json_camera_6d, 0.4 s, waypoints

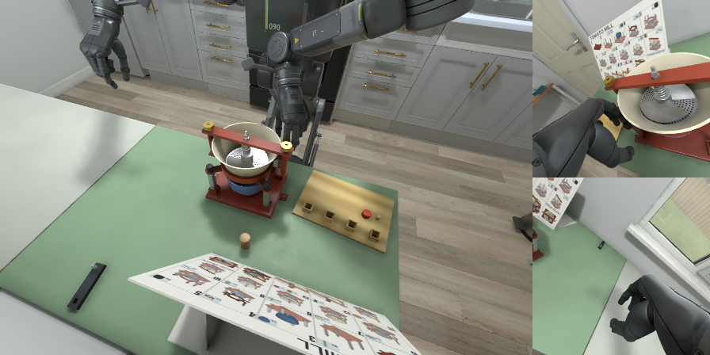R -397 -264 640, -3 65 76, -33 71 -62, 16, tips 15 25 124, 15 69 125, 7 44 74, -10 40 66, -21 39 60. L 44 -102 648, -12 70 71, -31 -70 64, 44, tips 15 -17 125, 23 -75 125, 6 -77 125, -10 -40 66, -21 -39 60. Base. Camera 562, 3 -65 -76
{"right": {"position": [-0.397, -0.264, 0.640], "rotation": [0.942, 0.272, -0.196, -0.334, 0.709, -0.621], "gripper": 0.016, "thumb": [0.015, 0.025, 0.124], "index": [0.015, 0.069, 0.125], "middle": [0.007, 0.044, 0.074], "ring": [-0.010, 0.040, 0.066], "little": [-0.021, 0.039, 0.060]}, "left": {"position": [0.044, -0.102, 0.648], "rotation": [-0.943, 0.145, -0.299, -0.310, -0.704, 0.638], "gripper": 0.044, "thumb": [0.015, -0.017, 0.125], "index": [0.023, -0.075, 0.125], "middle": [0.006, -0.077, 0.125], "ring": [-0.010, -0.040, 0.066], "little": [-0.021, -0.039, 0.060]}, "base": [0.000, 0.000, 0.000]}

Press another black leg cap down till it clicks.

{"right": {"position": [-0.397, -0.261, 0.639], "rotation": [0.942, 0.273, -0.195, -0.334, 0.710, -0.619], "gripper": 0.016, "thumb": [0.015, 0.025, 0.124], "index": [0.016, 0.068, 0.125], "middle": [0.006, 0.044, 0.074], "ring": [-0.010, 0.040, 0.066], "little": [-0.021, 0.039, 0.060]}, "left": {"position": [0.044, -0.108, 0.645], "rotation": [-0.945, 0.155, -0.287, -0.305, -0.733, 0.608], "gripper": 0.046, "thumb": [0.015, -0.017, 0.125], "index": [0.025, -0.079, 0.127], "middle": [0.006, -0.077, 0.125], "ring": [-0.010, -0.040, 0.067], "little": [-0.021, -0.039, 0.059]}, "base": [0.000, 0.000, 0.000]}
